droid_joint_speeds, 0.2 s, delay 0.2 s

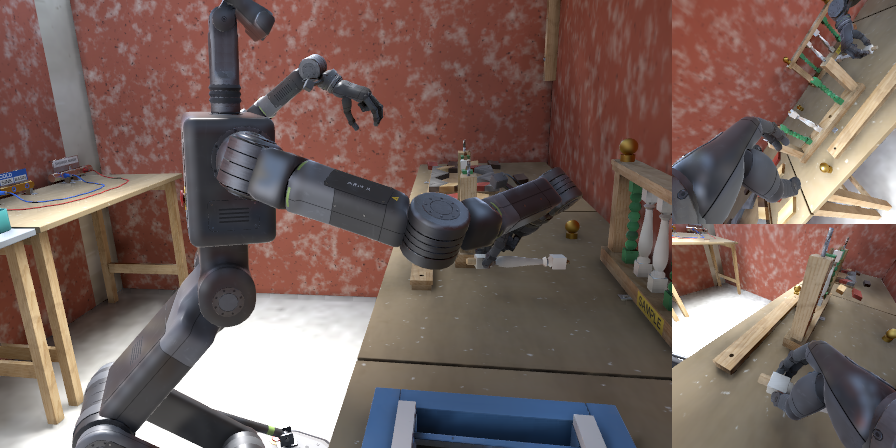R joints 70 37 -58 61 110 -89 -42, 517 -195 875, -43 15 -89, 33 94 0, 20, tips 16 28 124, 24 64 125, 6 64 125, -10 41 57, -22 41 51. L joints 88 79 -47 115 94 -72 -7, 448 326 1137, 34 7 -94, -72 66 -21, 50, tips 15 -14 124, 24 -79 125, 6 -79 126, -10 -40 66, -21 -39 60. Torso joints 253. Base. Camera -77 -1102 1267, 27 92 -27, 95 -29 -6

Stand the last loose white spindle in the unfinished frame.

[0.00, 0.25, 0.05, 0.84, -0.15, 0.27, 0.43, 0.95, 0.002, 0.013, -0.005, 0.003, -0.010, 0.000, 0.000, 0.000, 0.000, 0.002, 0.009, -0.004, 0.000, 0.000, 0.000, 0.00, 0.01, 0.00, 0.01, 0.00, 0.00, 0.00, 0.48, 0.000, 0.000, 0.000, 0.000, 0.000, 0.000, 0.000, 0.000, 0.000, 0.000, 0.000, 0.000, 0.000, 0.000, 0.000, 0.000, 0.000, 0.000, 0.00]
